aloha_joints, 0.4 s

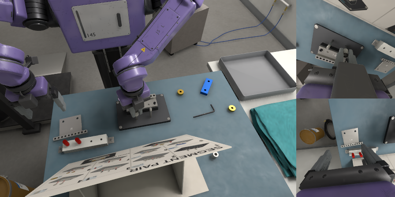R joints 145 50 43 116 -33 -92 73, 440 -222 1041, 0 0 -100, -5 100 1, 94. L joints 131 16 48 102 -31 -71 93, 466 58 973, -1 0 -100, 24 -97 0, 17. Torso joints 743. Base. Camera 817 40 1537, -57 10 -81, 21 98 -2
[2.291, 0.285, 0.832, 1.782, -0.549, -1.242, 1.628, 0.18, 2.527, 0.870, 0.755, 2.029, -0.581, -1.599, 1.274, 1.00, 0.743, 0.000, 0.000, 0.000]

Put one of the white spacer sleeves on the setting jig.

[2.274, 0.276, 0.819, 1.784, -0.573, -1.211, 1.625, 0.00, 2.527, 0.870, 0.755, 2.029, -0.581, -1.599, 1.274, 1.00, 0.743, 0.000, 0.000, 0.000]
